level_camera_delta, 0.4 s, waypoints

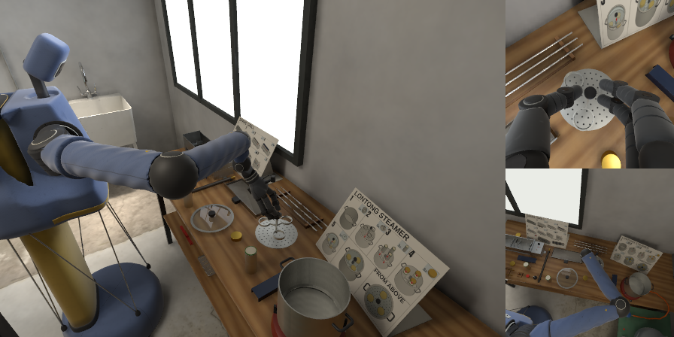R 91 788 960, 55 83 -13, -22 -1 -98, 27, tips 0 -24 174, 15 25 177, -15 25 177. Base. Camera 916, -1 51 86, 100 1 0

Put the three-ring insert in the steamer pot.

R500510501500500500507t500495502i500502501m500502501 B500500500
